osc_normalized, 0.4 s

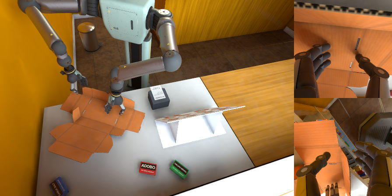R 483 -201 839, 4 11 -99, -100 -3 -4, 60, tips 0 -40 144, 23 38 146, 0 38 146, -23 37 146. L 554 90 804, 25 -6 -97, -3 100 -7, 60, tips 0 40 145, 23 -38 146, 0 -38 146, -23 -38 147. Base. Camera 987 419 1713, -55 -15 -82, -32 95 4

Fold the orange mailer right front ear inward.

[0.135, 0.008, -0.161, 0.003, -0.015, 0.028, 0.05, 0.000, 0.000, 0.000, 0.000, 0.000, 0.000, 0.000, 0.000, 0.000, 0.000, 0.000, 0.000, 0.000, 0.000, 0.000, 0.000, 0.000, 0.000, -0.03, 0.000, 0.000, 0.000, 0.000, -0.008, 0.000, 0.000, 0.000, 0.000, 0.000, 0.000, 0.000, 0.000, 0.000, 0.000]
